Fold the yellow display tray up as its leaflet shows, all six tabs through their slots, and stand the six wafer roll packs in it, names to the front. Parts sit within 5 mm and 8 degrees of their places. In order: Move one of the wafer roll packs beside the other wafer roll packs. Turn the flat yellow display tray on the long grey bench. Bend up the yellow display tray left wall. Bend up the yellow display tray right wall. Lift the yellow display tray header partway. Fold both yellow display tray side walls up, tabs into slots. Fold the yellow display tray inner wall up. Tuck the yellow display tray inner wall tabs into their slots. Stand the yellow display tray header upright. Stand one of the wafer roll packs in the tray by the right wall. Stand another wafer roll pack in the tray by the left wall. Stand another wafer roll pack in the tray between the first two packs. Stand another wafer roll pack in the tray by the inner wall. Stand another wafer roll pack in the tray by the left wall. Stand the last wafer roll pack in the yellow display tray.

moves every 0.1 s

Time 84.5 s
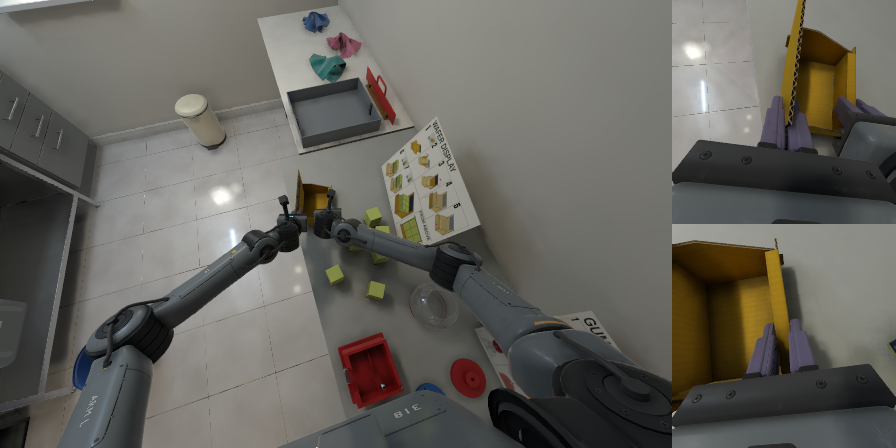C566 R492699354503577564600496501017e569632281 L464685345500570571600499501007e406615244

hold
hold
hold
hold
R501499500501500501500 L501498498
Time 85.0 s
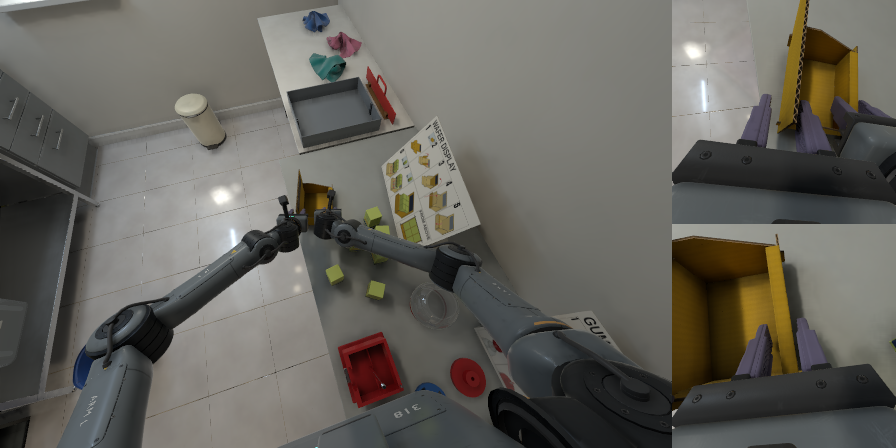C566 R492700354502577564600496501032e569632281 L463685344500571571600500501032e406615244

R501490501501500503500 L501488489
R501481500500500504500 L501480478498499500500
R500477500 L502479474492499500500e493506489
R501477500 L502480476485500500500
R500477501 L500481478483500500500
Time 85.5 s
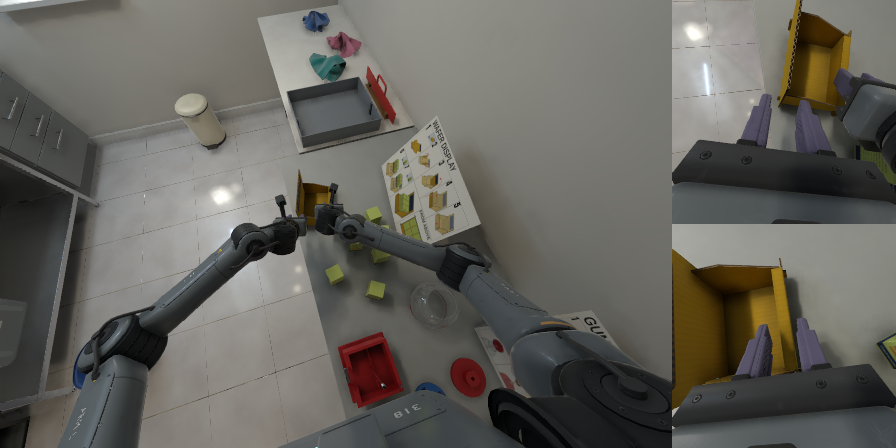C566 R492689354499577564600500501032e574632281 L464675333500580560600499501032e403617240

R500484501 L499487485488500500500
R500494500 L499496493
hold
hold
hold
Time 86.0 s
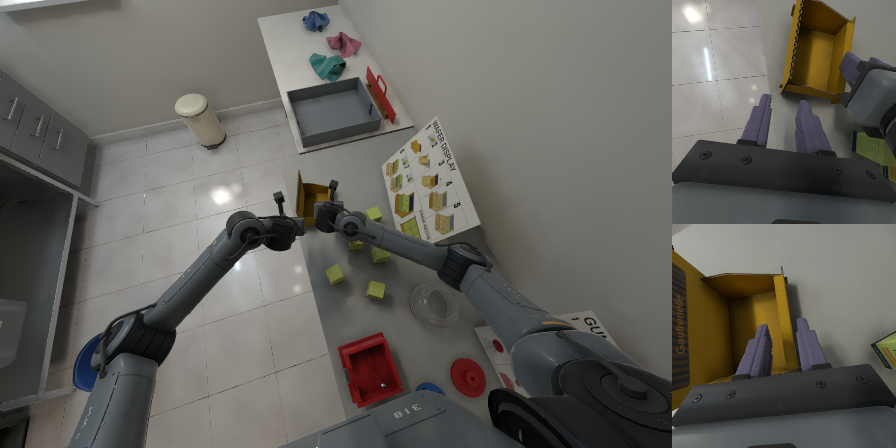C566 R492686354499577564600500501032e574632281 L464673330500584554600500501032e406618241

hold
L500500501
L500499502
hold
hold
R504500502500501501500 L503501500499502500536
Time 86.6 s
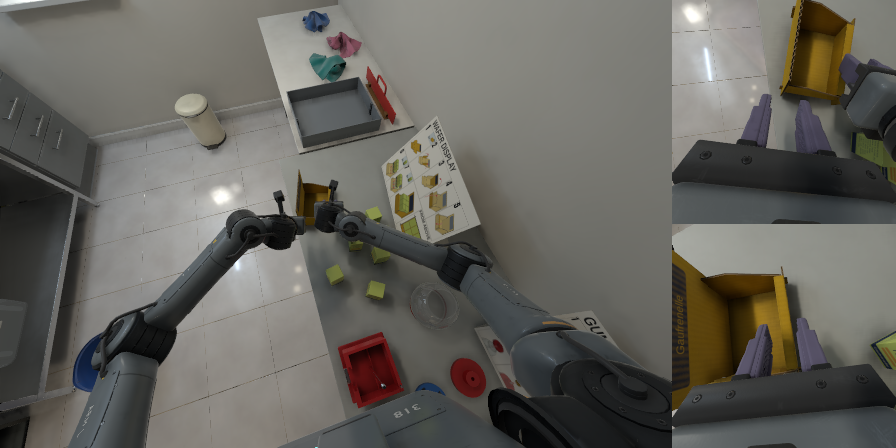C566 R492686354500577564600500501032e574632281 L464672330500584554600500501032e406618241

R521495514501505505500 L514502497497512500500
R540489526501509509500 L526502495496522499500
R550486532501512511500 L532503494496527499500
R550487531502512511500 L531504493497528498500
R548487531502512511500e519503487 L530503493498529497500
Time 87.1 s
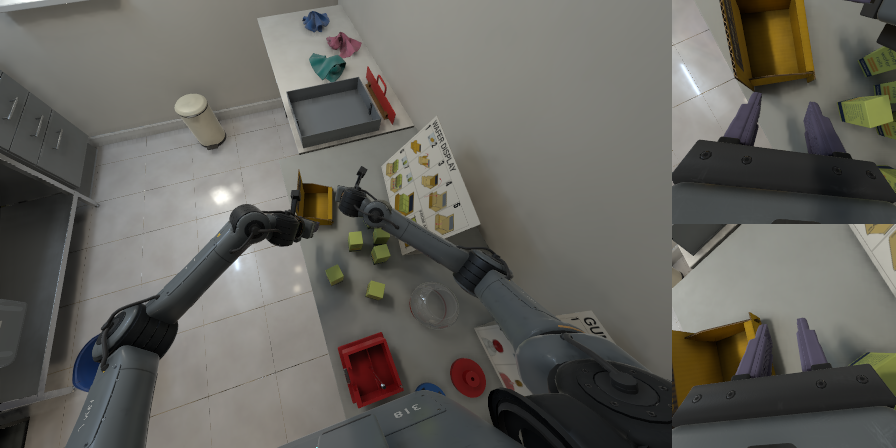C566 R512680367498575566598516485032e586633277 L477674328520587545593497463060e408615245

R549486532502512511500e514504487 L531503493499529497500e507498506
R549487532502512511500 L531502494501528496500
R550487532502511511500 L531502493501528495500
R549486531502511512500 L530501493503527494500
R550486531502512512500 L530502493504527493500
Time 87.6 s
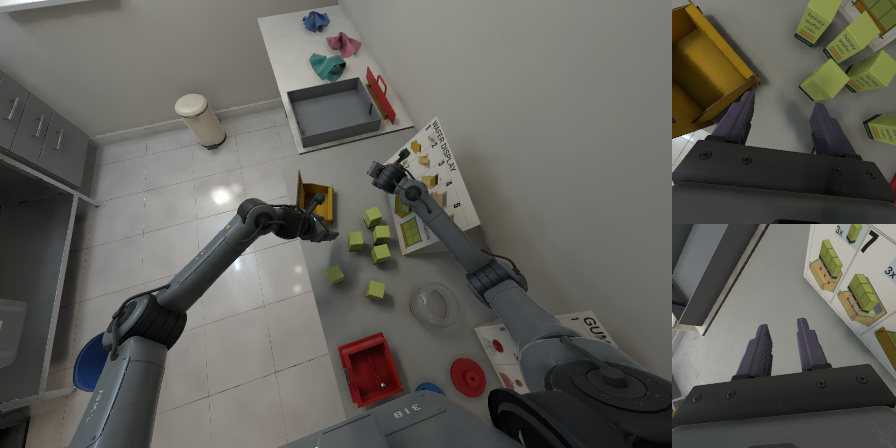C566 R539673385497572569586537465032e592634272 L494675324547584528560493421068e412614249

R549486531501512512500 L530502492505527493500
R545487530501510511500e498497505 L531501493507526492500
R528492519501506507500 L530501493508526490500
R509498505 L527501492507524490500
L516500495505514494500
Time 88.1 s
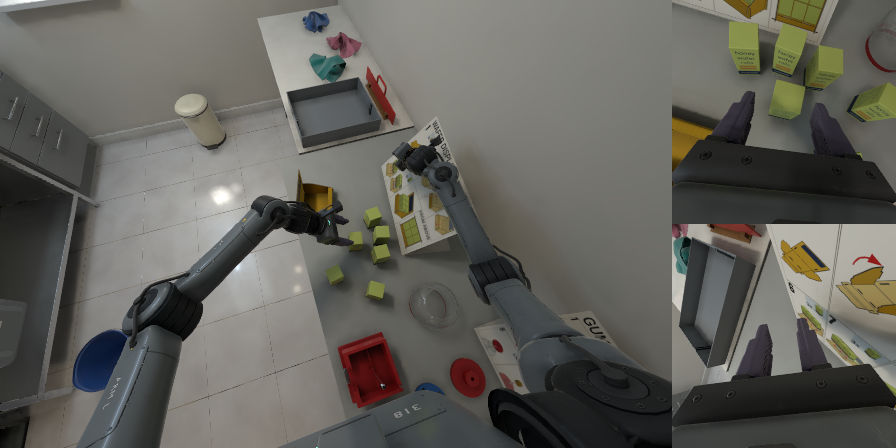C566 R558668397496571570573550454032e591633274 L509676321567573511518498402068e420612255

hold
hold
L500500500500500500500
L502503500
L511517501
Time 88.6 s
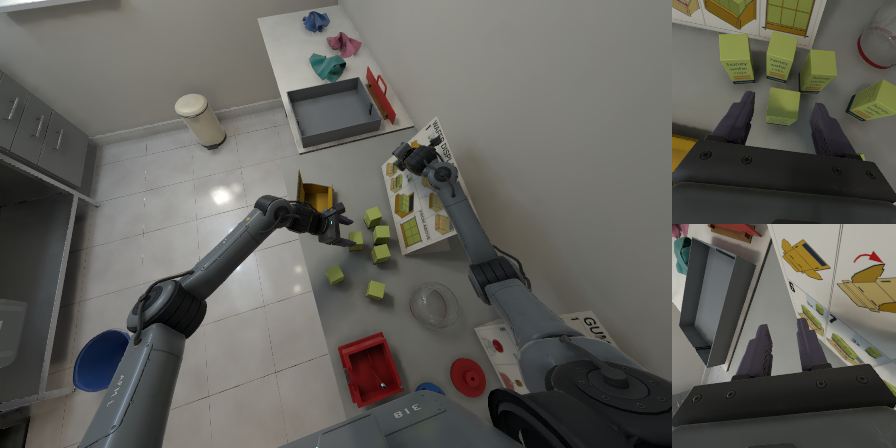C566 R557668397496571570573550454032e592633274 L512676320571570508510500401068e421613255

L519530501500499500471
L518525501
L509513501
L502505501
hold
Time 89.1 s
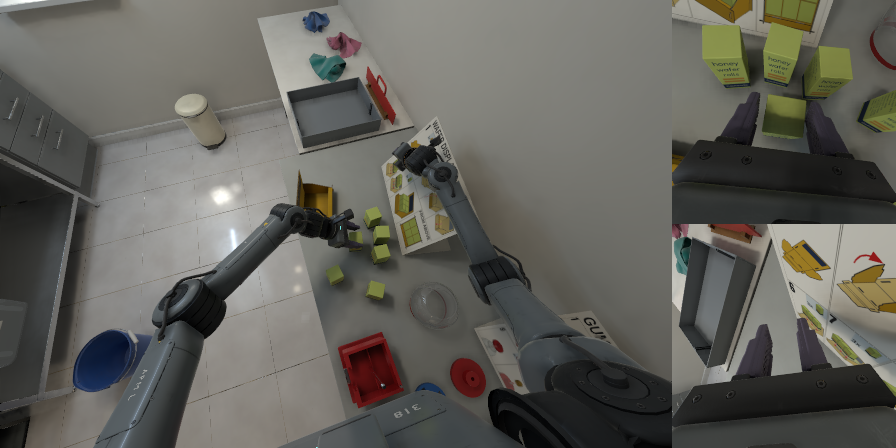C566 R557668397496571570573550454032e592633274 L519686320571570508511500401049e429615256

hold
hold
hold
L500495500
L500487502499499501490
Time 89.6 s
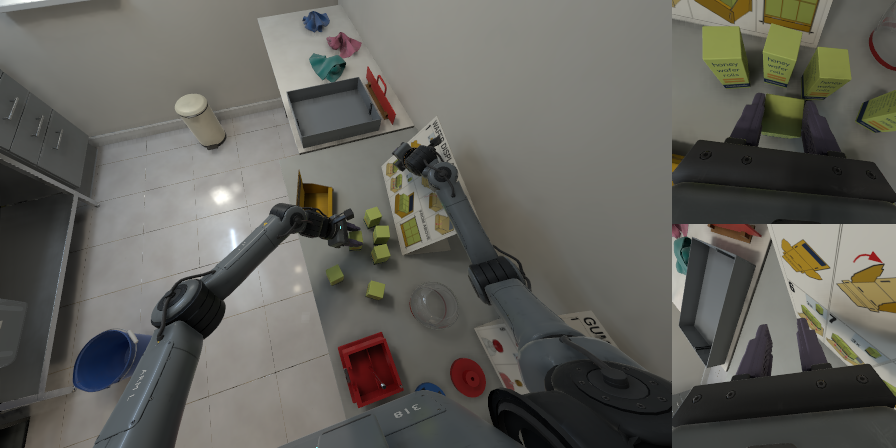C566 R557668397496571570573550454032e592633274 L519685320570571508511500401045e429615256

R500500500 L495474510499492504500
L489465519499484507500
L482471528499478509500e492493502
L478482535499474509500
L477488538500472509500
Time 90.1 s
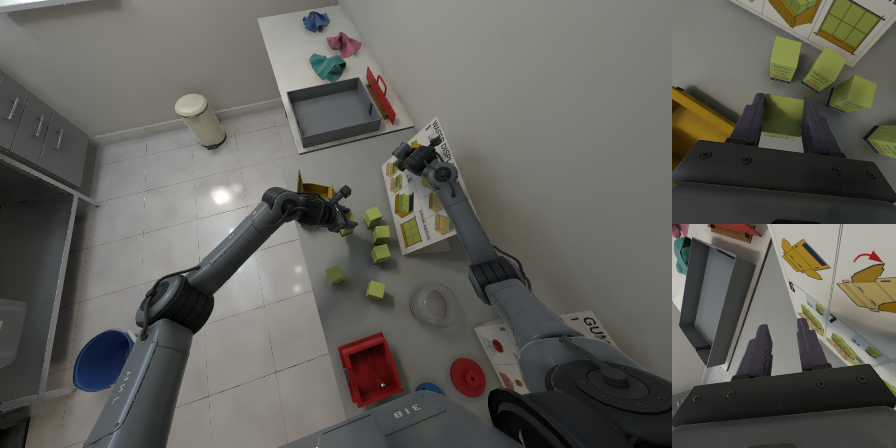C566 R557668397496571570573550454032e592633274 L511672332555579527542501409045e425611257

L476489539501472508500
L475490539503471507500
L475490539504471506500
L475489538505471505500
L475488538507471504500
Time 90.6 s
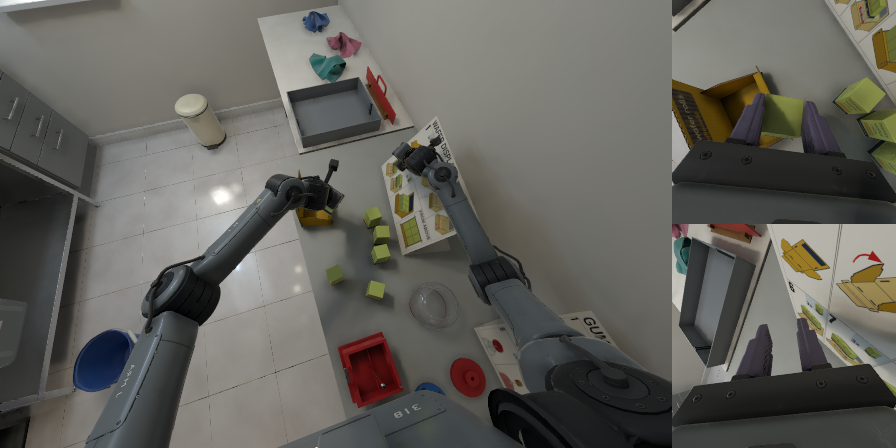C566 R557668397496571570573550454032e592633274 L496665355520581555585514449045e429607261

L475489538508471503500
L474489537509472503500
L475488537511472502500
L476488535512475502500
L485493521508485501500
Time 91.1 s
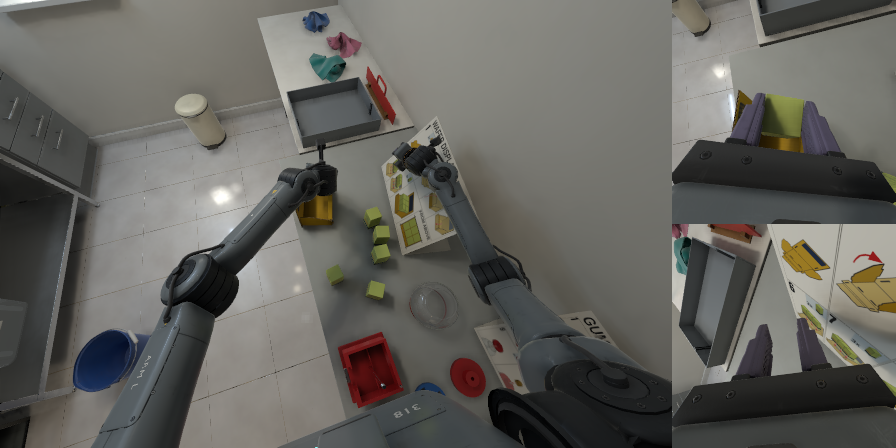C566 R557668397496571570573550454032e592633274 L483659374486570570598521498045e439603265

L495497507
L499500500501499500500
hold
L500504500
L497520500
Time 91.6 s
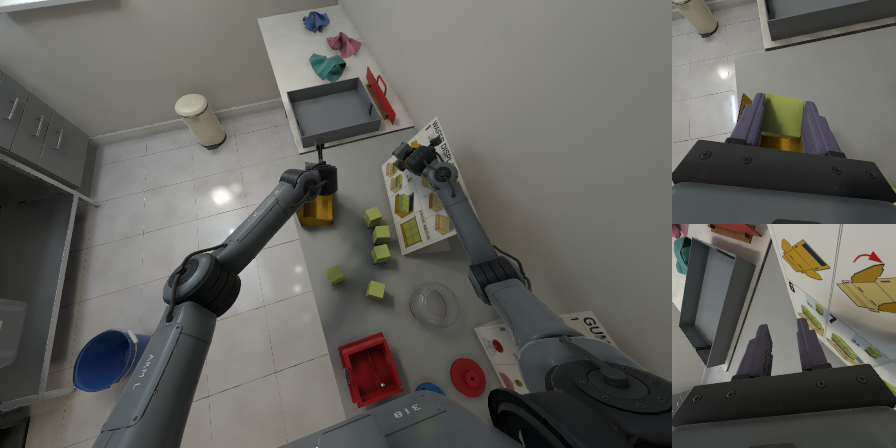C566 R557668397496571570573550454032e592633274 L482661375484569571598521501045e440603266

L493536499
L490543499
L490541501
L491533501
L492524501
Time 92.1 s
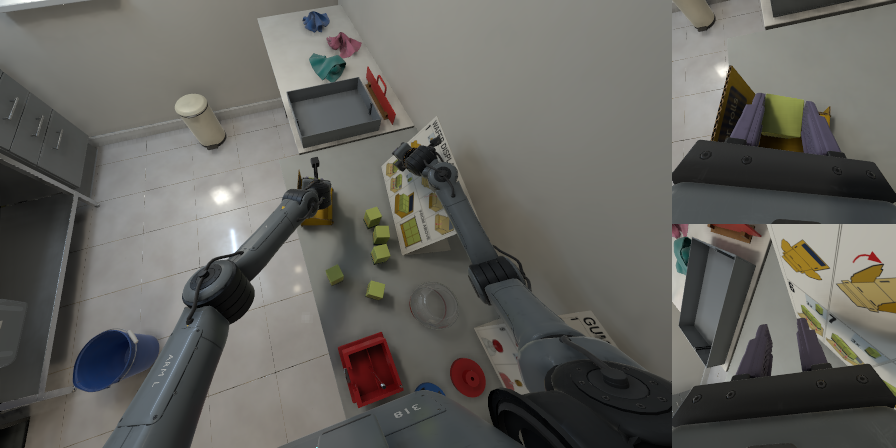C566 R557668397496571570573550454032e592633274 L477681375484569571598521501045e445608264

L494516500
L496511500
L498505500
hold
hold
L500501500500500501513
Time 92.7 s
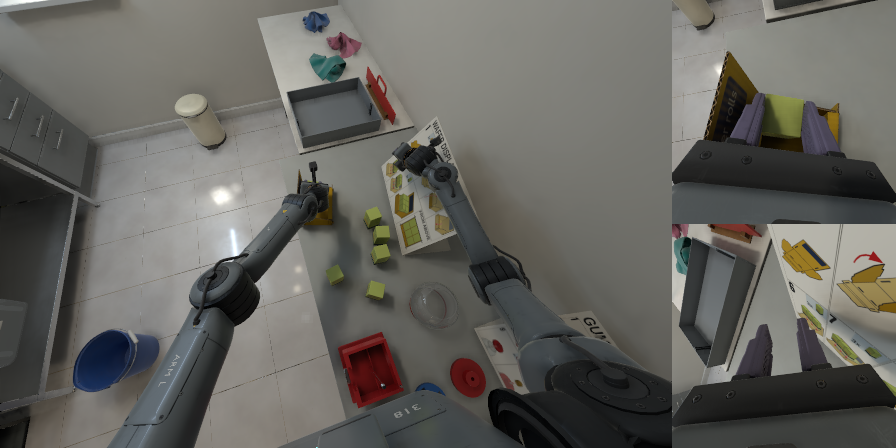C566 R557668397496571570573550454032e592633274 L475685375485569571598521501045e448609263

hold
hold
hold
hold
hold
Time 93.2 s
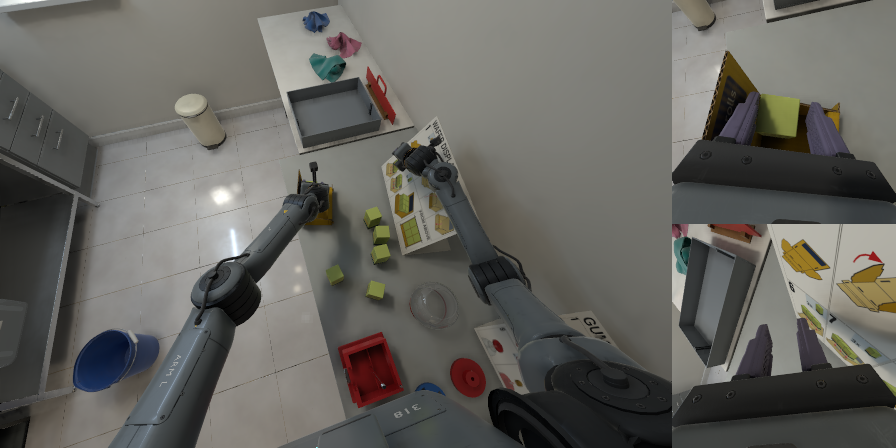C566 R557668397496571570573550454032e592633274 L475685375484569571598522501058e448609263

L500497500
L501493499
L502487499
L504481500e489499500
L507483488500498499510
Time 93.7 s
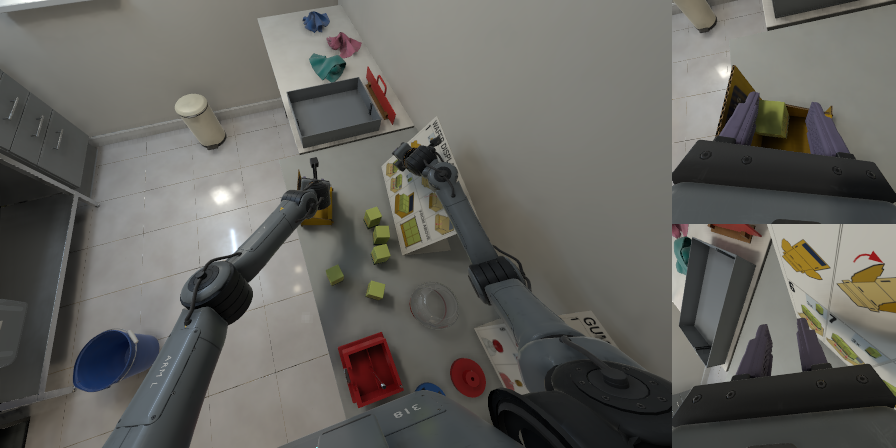C566 R557668397496571570573550454032e592633274 L477679374484569571598522501058e444608263

L511492465500495497500
L513499448500492496500
L514501441500491496500
L515500441500491496500
L514500441500491496500
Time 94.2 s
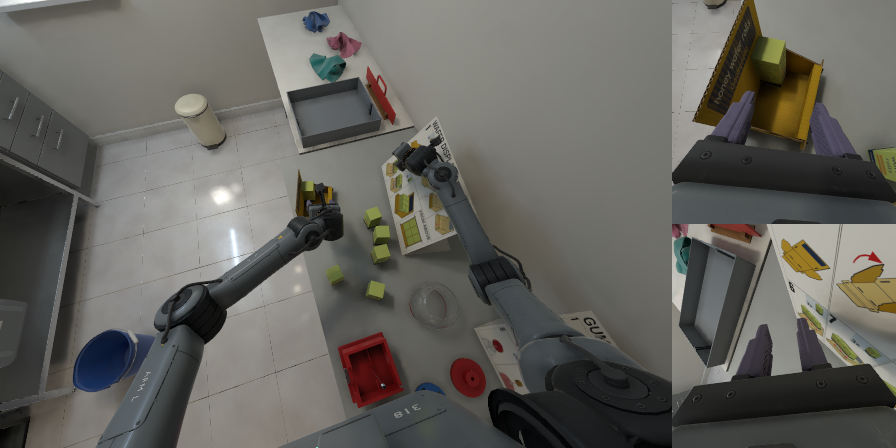C566 R557668397496571570573550454032e592633274 L484677346479570568598514516068e429618254

L515500441501491496500
L515501441501491496500
L515501441500491496500
L515500440500490496500
L515500440501490497500
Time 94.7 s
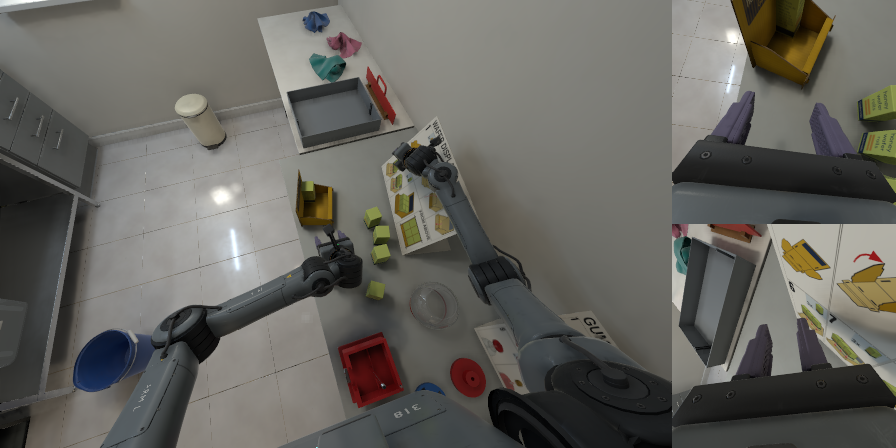C566 R557668397496571570573550454032e592633274 L493676314473571565594506532068e424626245

L515500441501491497500
L515500441501491496500
L515500440501491496500e509506498
L512501452501492497500
L506501476
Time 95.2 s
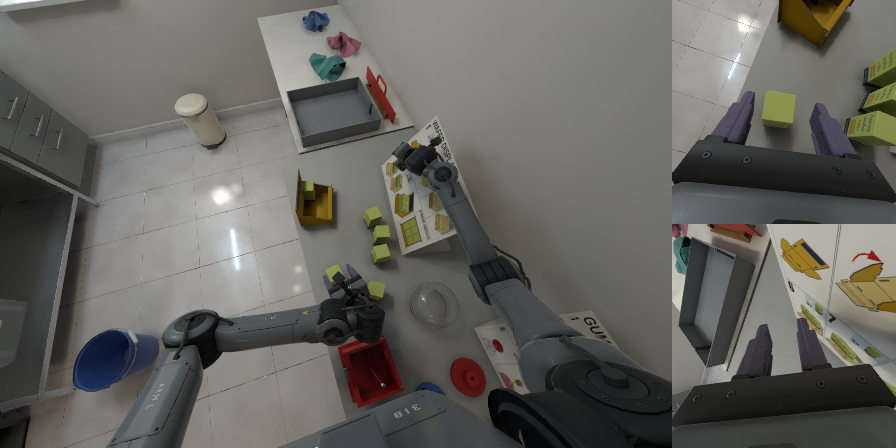C566 R557668397496571570573550454032e592633274 L500676285468571563589500546068e427629243

hold
hold
hold
L495517508
L490532517500500501470
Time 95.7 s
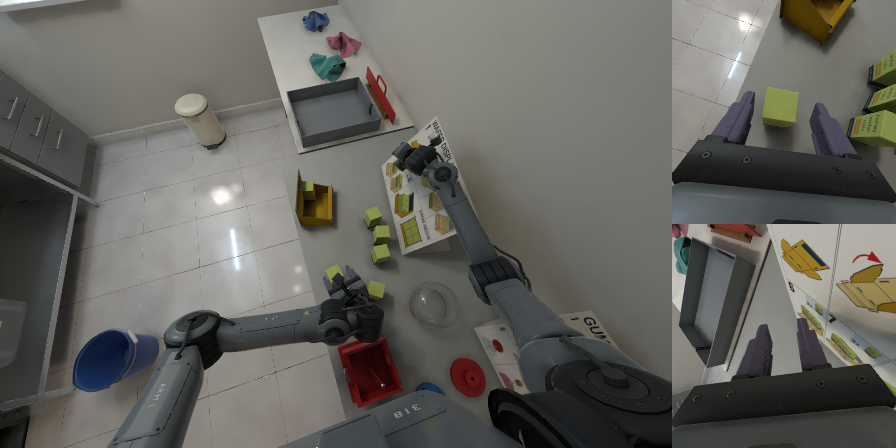C566 R557668397496571570573550454032e592633274 L499679286468571563589500546068e427629242

L491527515
L496513507
L499505502
hold
hold
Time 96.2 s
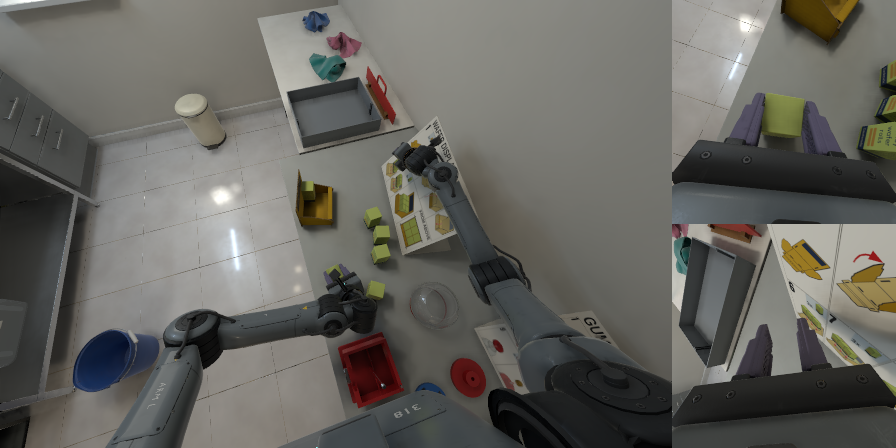C566 R557668397496571570573550454032e592633274 L496686291467571563589501546045e427629243

hold
L500501500
hold
L500501501500500500490
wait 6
L500495500
L499488504500501500500
L495482524499505502500
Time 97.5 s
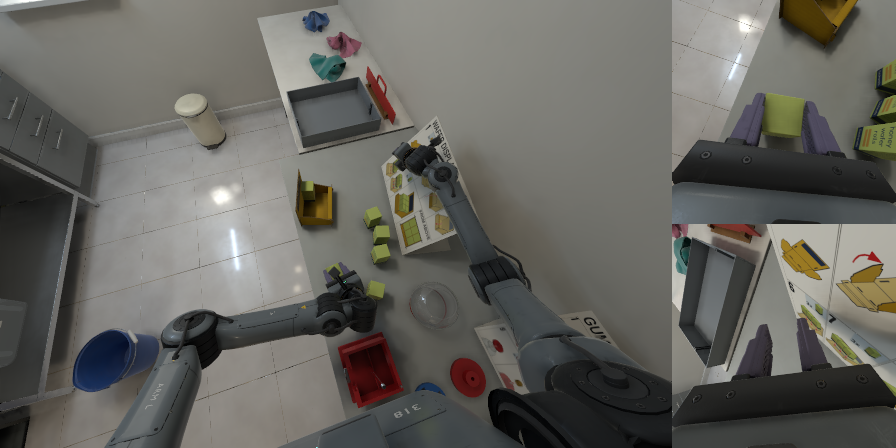C566 R557668397496571570573550454032e592633274 L496683292468571563590501545045e426629243

L490479545498509504500
L487478555498512505500
L487478555499513505500
L488478555499512505500
L488477555499512505500
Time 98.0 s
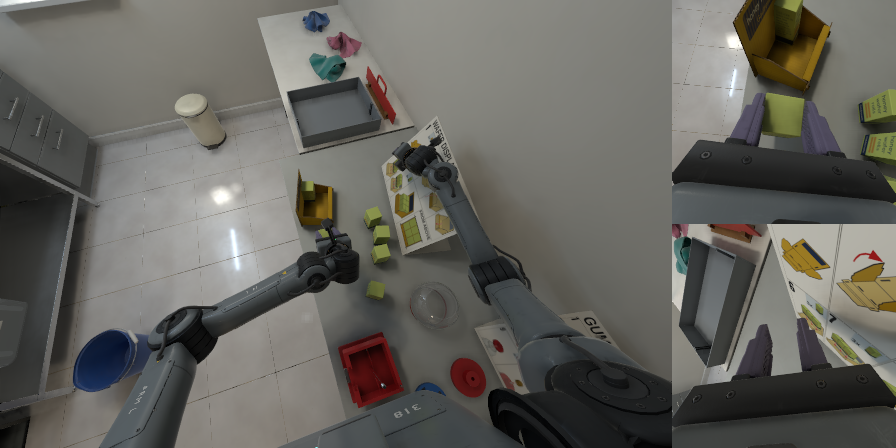C566 R557668397496571570573550454032e592633274 L489671322475570566596511524045e423626244

L488477555499512505500
L488477555499513506500
L488477555500513506500e505485516
L489479551500511505500
L493487531500507503500
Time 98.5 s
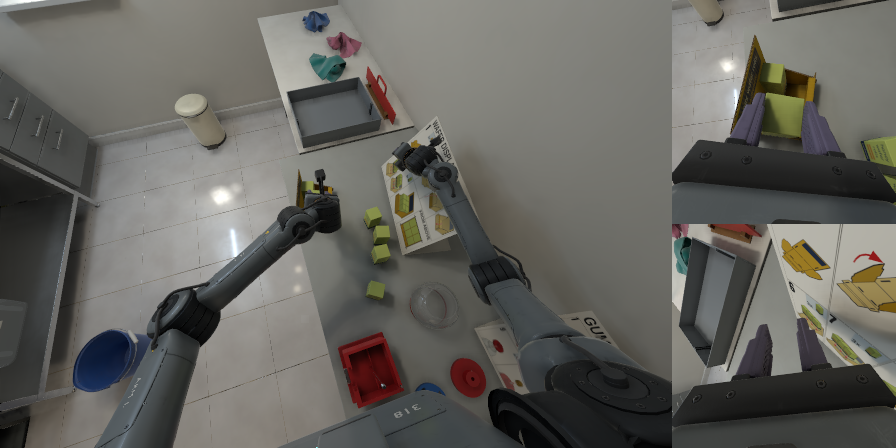C566 R557668397496571570573550454032e592633274 L482660350483569570598522503045e426619252

hold
hold
hold
L496518501
L492537500
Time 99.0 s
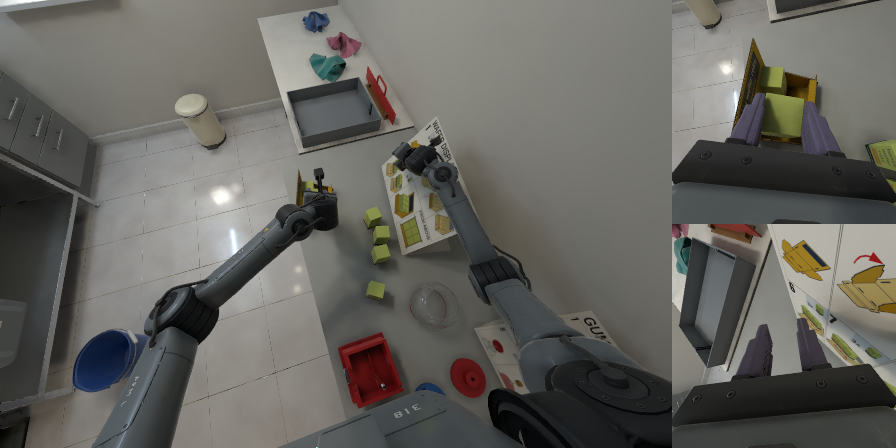C566 R557668397496571570573550454032e592633274 L481665351483569570598522502045e425618253

L489544498
L489541498
L490534498
L491525498
L494516498
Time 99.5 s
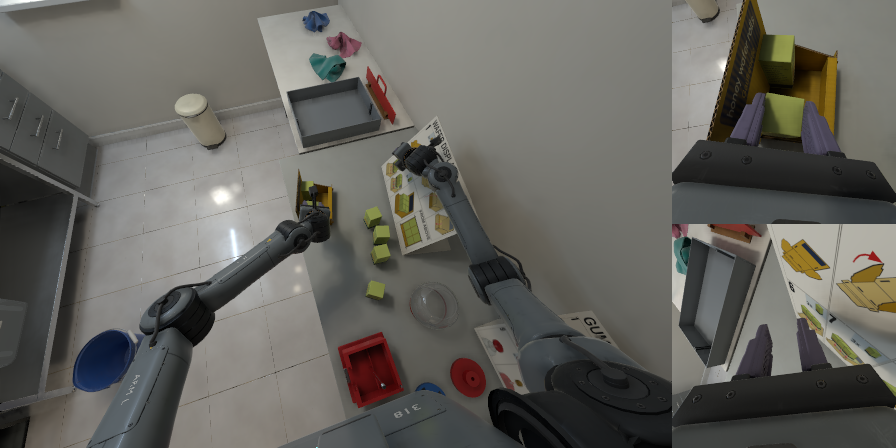C566 R557668397496571570573550454032e592633274 L476682351483569570598522502045e423617252

L496511499
hold
L500502500
L500501500
hold
R499501496500499499536 L500501500500499500513
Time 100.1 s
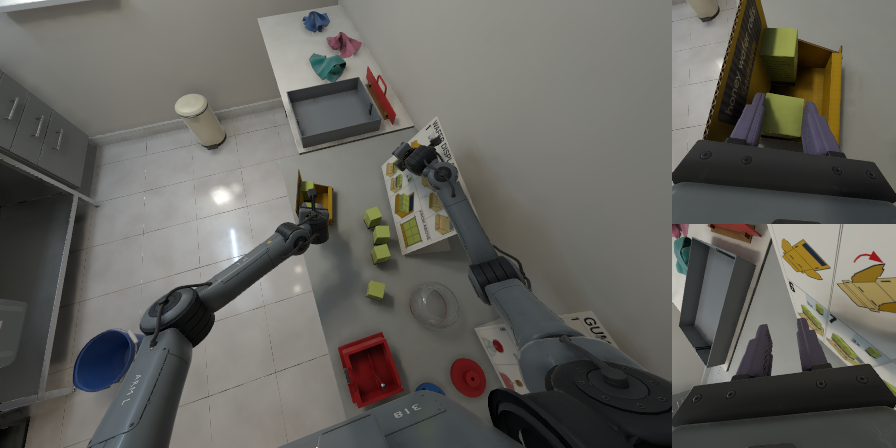C566 R557668397496571570573550454032e592633274 L475685350483569570598522502045e423618252

R495502474500494495500
R491504451501489492500
R489506439501486490500 L501497499
R488506439500486489500e531503461 L502491500
R488505440501486490500e530498464 L504483502
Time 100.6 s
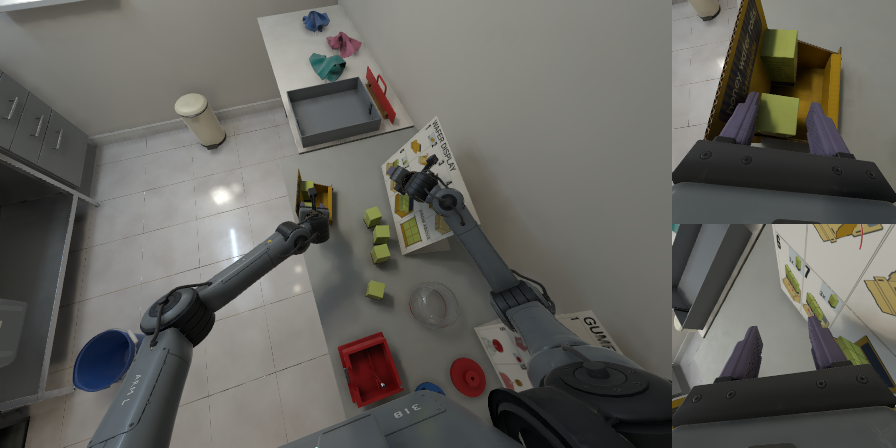C566 R554670375494571570586540468056e605636258 L476684350483569570598522502058e423617252

R487506440501485490500e534492467 L504480501
R488506439501485490500e535485473 L503487500
R488505439501486490500e536479478
R488506439501486490500e535475485
R487506440502485490500e531473492 L501500500
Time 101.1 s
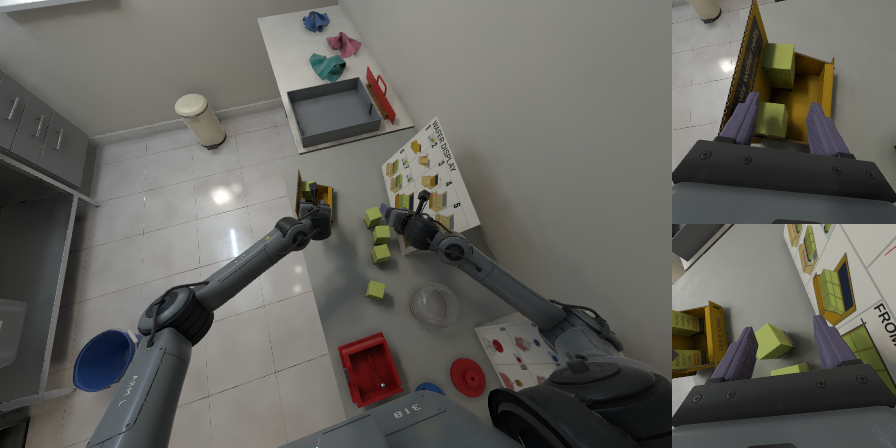C566 R547673342488571570597522494068e624627245 L477678351483569570598522502058e423617252

R487505442502486490500
R488505442502486490500
R489506443502487491500e503498494
R490505444502487491500e493512484
R493504462502492494500e491514485
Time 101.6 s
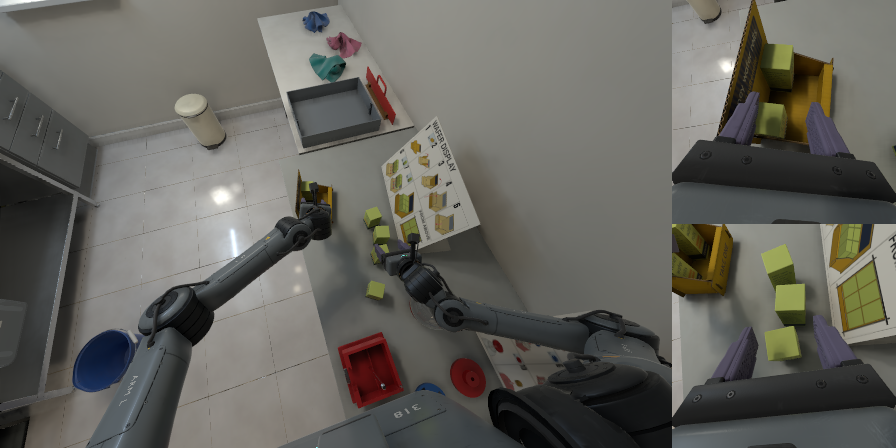C566 R540675306482571568597502523068e630621241 L477678351483569570598522503058e423617252

R498502487501497497500
hold
hold
hold
hold
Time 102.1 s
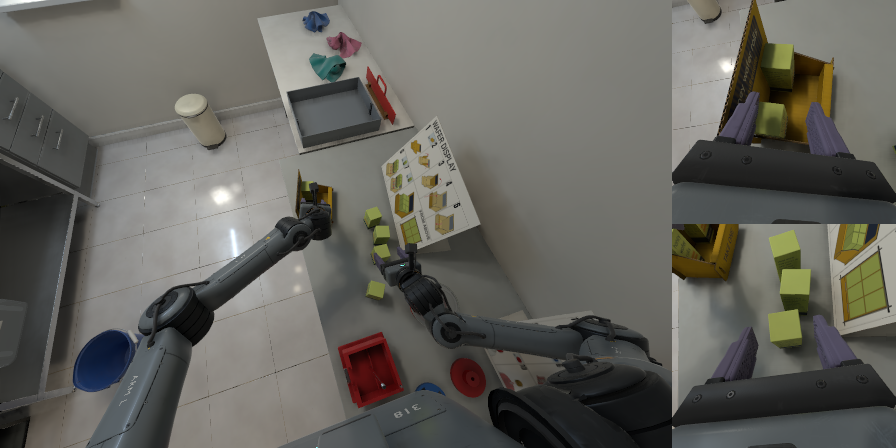C566 R540676303482571568597500526068e629623240 L477678351483569570598522503058e423617252

R497516512
R494531521500500500470
R495526518
R498513508
R500505502
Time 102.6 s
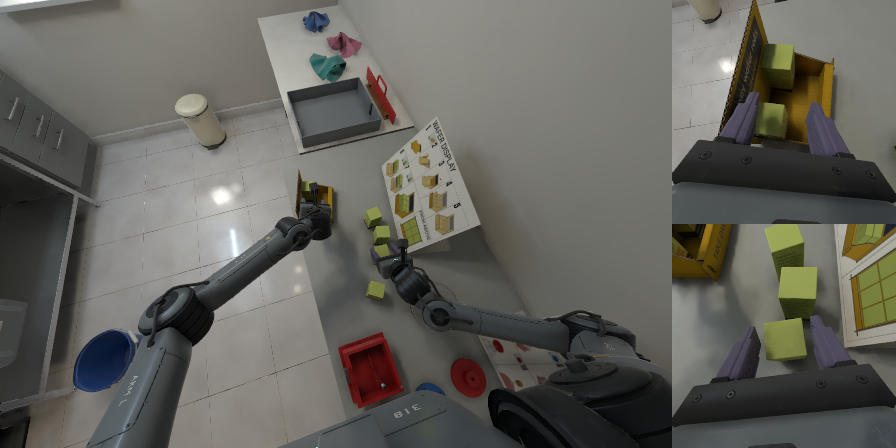C566 R538686310482571568597499526054e627625242 L477678351483569570598522503058e423617252

R500502501
hold
hold
hold
R500495501500500500490 L496478499500498498500
R500486501 L490457497501495495500
